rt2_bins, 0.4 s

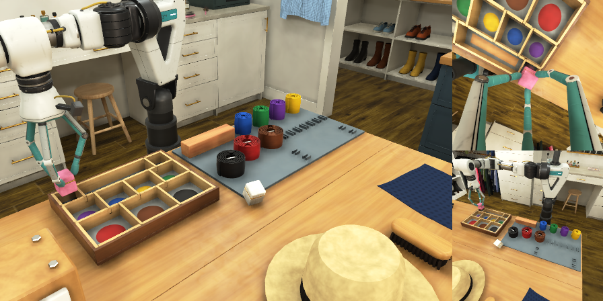R 264 -609 94, -2 3 -100, -28 -96 -3, 37, tips 0 -22 199, 23 13 199, -22 13 199. Base. Camera 937 -999 543, -47 73 -49, 84 54 -1

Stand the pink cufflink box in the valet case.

0 129 128 128 128 128 128 223 128 127 128 128 129 128 128 128 128 128 128 128
